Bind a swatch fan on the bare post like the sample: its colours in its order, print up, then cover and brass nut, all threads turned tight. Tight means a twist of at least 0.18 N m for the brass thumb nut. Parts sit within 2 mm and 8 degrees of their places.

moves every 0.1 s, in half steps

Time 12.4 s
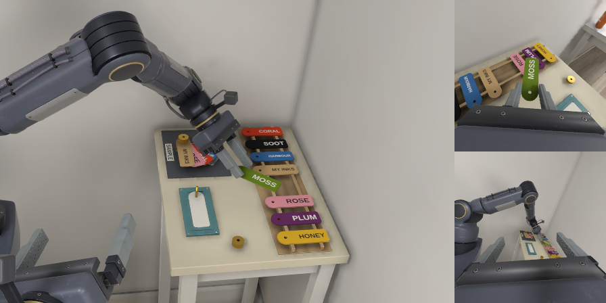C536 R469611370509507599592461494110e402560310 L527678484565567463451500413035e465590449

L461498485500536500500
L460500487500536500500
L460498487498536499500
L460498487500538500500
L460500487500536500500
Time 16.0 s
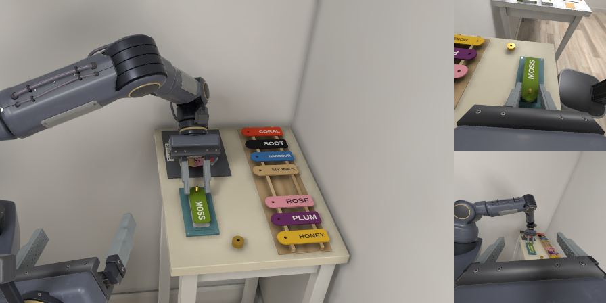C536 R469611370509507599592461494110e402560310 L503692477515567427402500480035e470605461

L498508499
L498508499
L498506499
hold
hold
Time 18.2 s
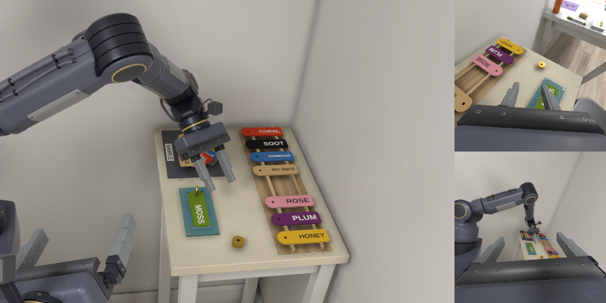C536 R470611370509507599592461494110e402560310 L517681473551567445427500432046e465591450

L543496487500464500500
L543498487500462500500
L541498489500462500500e497492453
L539498488500462500500
L541500489502462501500
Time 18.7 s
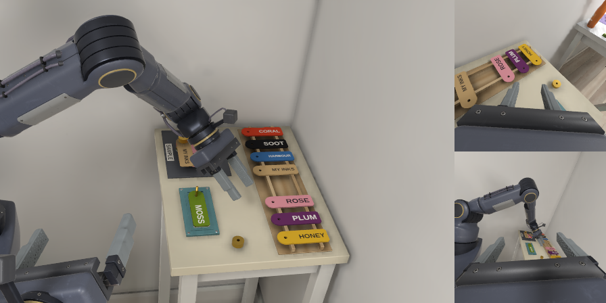C536 R470611370509507599592461494110e402560310 L529681470566567466454499411046e464588439

L541502489502462501500
L541504489501462498500
L538508490501462498500e501510452
L538510492500464500500e502516451
L538512490500462500500
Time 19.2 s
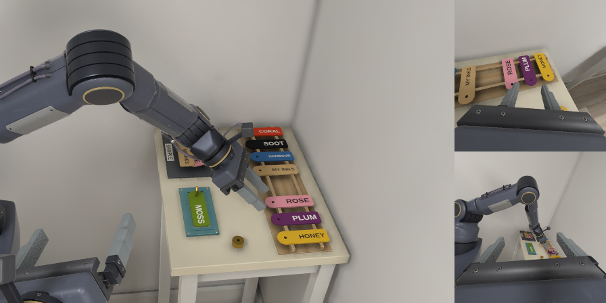C536 R469612370509507599592461494110e402560310 L540683467574567491488500401046e463589427

L534512491500464500500
L529514494500466500500
L526512495502472501500
L518510495502478501500
L511504497501486498500
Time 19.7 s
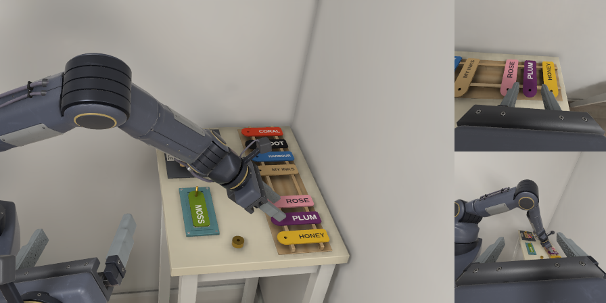C536 R470611370509507599592461494110e402560310 L548686465573567511515500401046e463593418

hold
hold
L498498499500500500500
hold
hold
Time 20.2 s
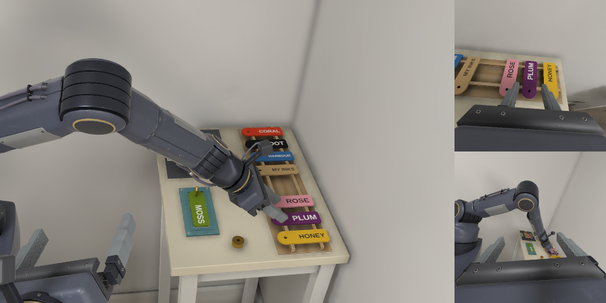C536 R469611370509507599592461494110e402560310 L549687465573567515520500402046e463594417

L505512504
L511522505
L512526503
L506522502
L500516500
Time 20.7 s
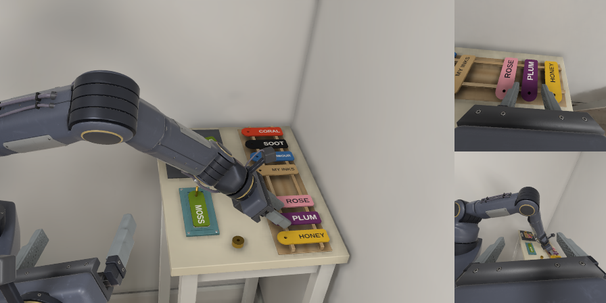C536 R470611370509507599592461494110e402560310 L551692465573567515519500402046e466599417

L499506502
L499500502
hold
hold
hold
L498498501500500500481
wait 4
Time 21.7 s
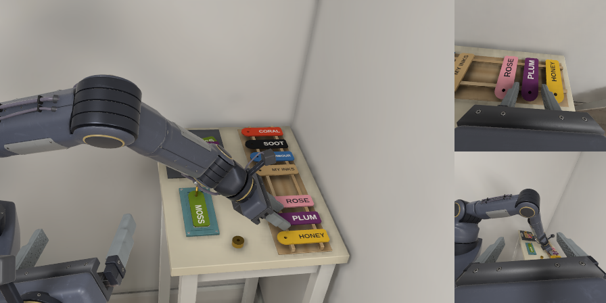C536 R469611370509507599592461494110e402560310 L551693465573567515519500402046e467600417

hold
hold
hold
hold
hold
L492468500500510500500
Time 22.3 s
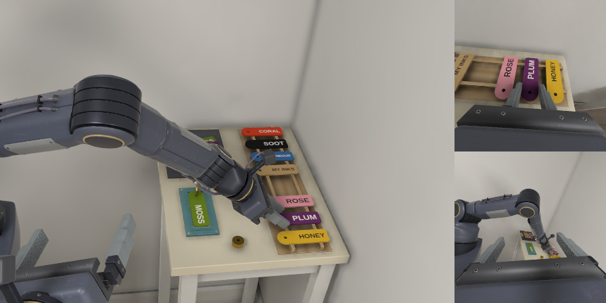C536 R469611370509507599592461494110e402560310 L551693465573567515519500402035e467600417

L485438502500520500500e479446531
L474434505498528499500e476442539
L465450507498532499500
L462468510500536500500
L462484508500538500500
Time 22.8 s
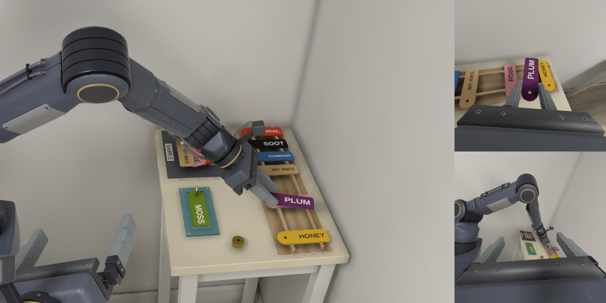C536 R469611370509507599592461494110e402560310 L544680467574567495493500400035e462587427

L460492509500538500500
L458496509500536500500
L458498509500536500500e506502539
L458498509500538500500e507506540
L458498509500538500500e507508541
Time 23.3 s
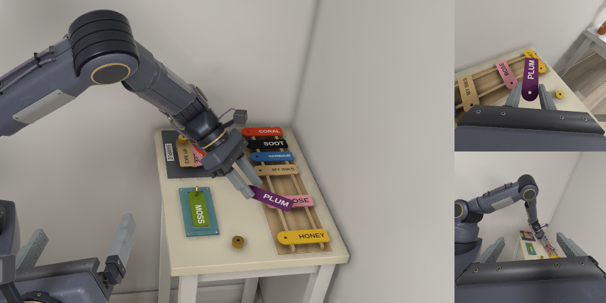C536 R470611370509507599592461494110e402559310 L533679469567567468456501410035e462586439

L458498509498536499500e506510539
L456500508498536499500
L456500510500538500500
L456498510500536500500
L456498510500536500500
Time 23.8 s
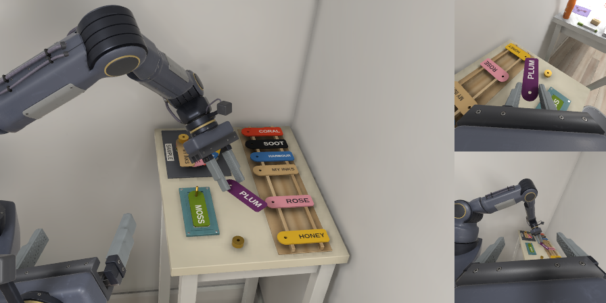C536 R470611370509507599592461494110e402560310 L521679472552567447428500430035e463588449

L454498510500538500500
L454500510500538500500e509520527
L453502512500536500500e510522524
L455502512499536502500
L455506512500538500500
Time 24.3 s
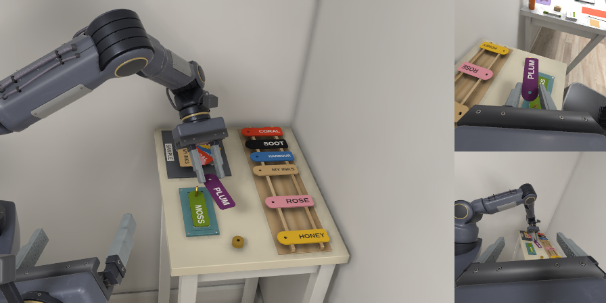C536 R469611370509507599592461494110e402560310 L509679475530567432409500459035e465593457

L457512511500536500500
L467518507500532500500
L476520504500526500500
L487520501500516500500
L496514501
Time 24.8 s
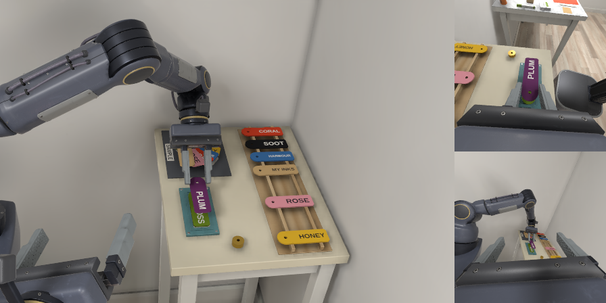C536 R470611370509507599592461494110e402560310 L503684477514566427402500481035e467599462

L498510499
L498506499
hold
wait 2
L500500500
hold
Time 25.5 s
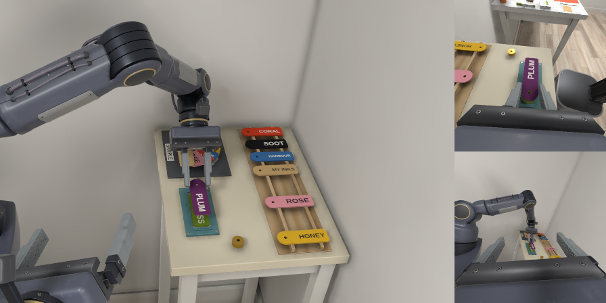C536 R469611370509507599592461494110e402560310 L503686477514567427402500481035e468600462

L501504498
L499506498
L498508499
L498508499e507512498
L498508499
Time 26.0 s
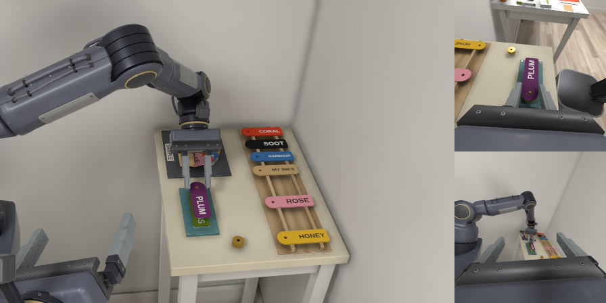C536 R469611370509507599592461494110e402560310 L503688477514567427402500481035e469602462

L498510499
L498510499
L498510499
L498508499
L498508499
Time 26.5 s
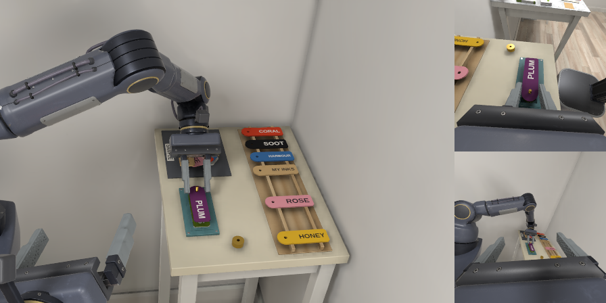C536 R470611370509507599592461494110e402560310 L503691477514567427402500481035e469604463

L498508499
L498510499
L500508500
hold
hold
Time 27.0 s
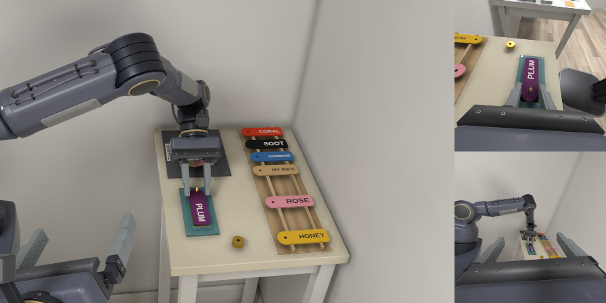C536 R469611370509507599592461494110e402560310 L503693477514567427402500481035e470605463

hold
L498498499500500500511
hold
hold
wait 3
L501486498500494500500
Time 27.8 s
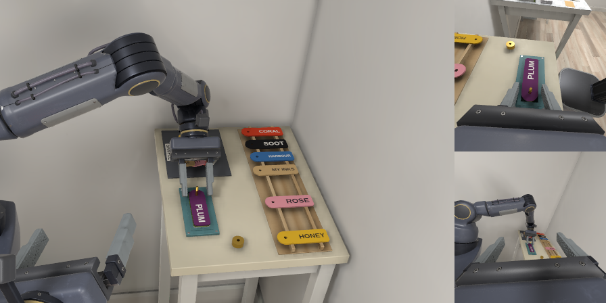C536 R470611370509507599592461494110e402560310 L503693477514567427402500480046e470605463

L502466499500482500500
L512452493500472500500
L525448486500466500500e482450470
L535456481500462500500e486456463
L542472477500462500500
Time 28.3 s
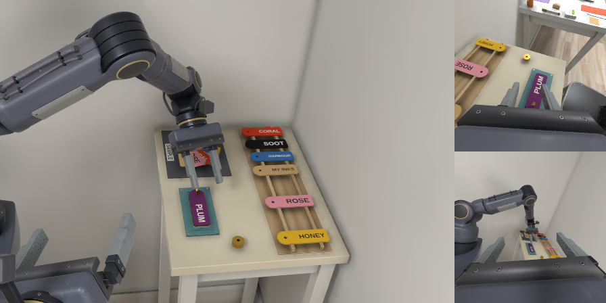C536 R469611370509507599592461494110e402560310 L509682474535567434412499453046e466594457

L544486475501464498500
L545494473501462498500
L544498475500462500500
L544498477500462500500e496486457
L544498477500462500500e495488453
